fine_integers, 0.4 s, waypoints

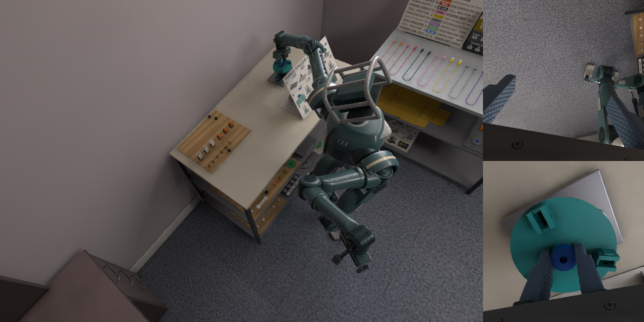R 28 -803 108, 0 0 -100, -95 -30 0, 27. L 314 475 379, 0 0 -100, 0 -100 0, 110. Base. Camera 610 650 1548, -5 -52 -85, -93 34 -15
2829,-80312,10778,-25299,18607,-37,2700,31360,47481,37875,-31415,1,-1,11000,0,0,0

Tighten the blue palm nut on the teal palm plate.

2819,-80326,10799,-24366,19815,-38,1748,31379,47459,37853,-31415,1,-1,11000,21,7,1
